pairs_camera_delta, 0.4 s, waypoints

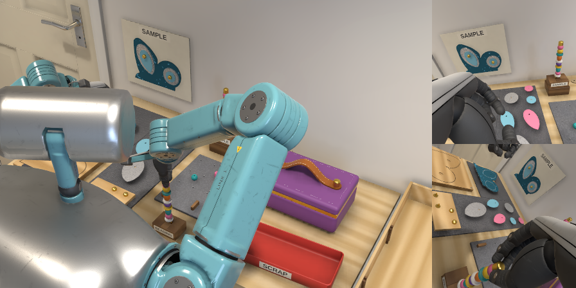R -118 82 1290, 1 79 61, -6 -61 79, 7, tips 15 36 124, 24 58 125, 7 57 125. L -263 -70 1412, 49 74 45, -19 60 -78, 10, tips 18 -29 106, 18 -65 108, 6 -44 74. Base. Camera 1026, 0 -79 -61

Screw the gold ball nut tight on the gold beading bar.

R: position x=-1 y=-2 z=+1 rotation rx=+0.5 ry=+38.8 rz=+30.0 grip=-7 thumb thumb_x=+1 thumb_y=+4 thumb_z=-1 index index_x=+0 index_y=-2 index_z=-1 middle middle_x=+0 middle_y=-2 middle_z=-1 | L: position x=+0 y=+0 z=+1 thumb thumb_x=+0 thumb_y=+1 thumb_z=+0 index index_x=+0 index_y=+0 index_z=+0 middle middle_x=+0 middle_y=+0 middle_z=+0 | base forward=+0 left=+0 turn_left=+0.0
